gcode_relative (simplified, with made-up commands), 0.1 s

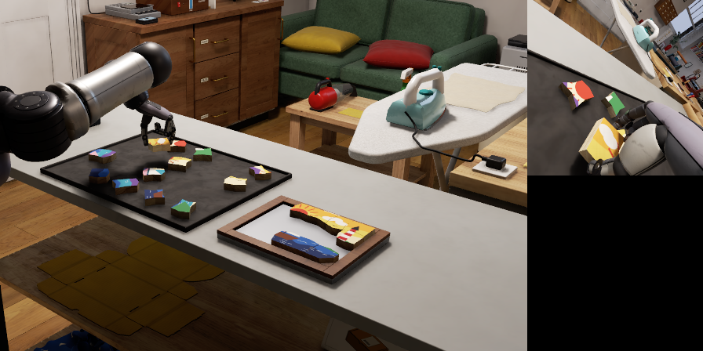R 599 -137 902, 0 0 -100, 48 -88 0, 31, tips 13 7 105, 13 66 105, 5 37 55, -8 34 50. Base. Camera -913 -849 1522, 88 26 -39, 29 -96 3

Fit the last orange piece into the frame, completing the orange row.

G91 G1 X-11.0 Y-25.1 Z3.1 A0.0 B0.0 C2.1 S16.8
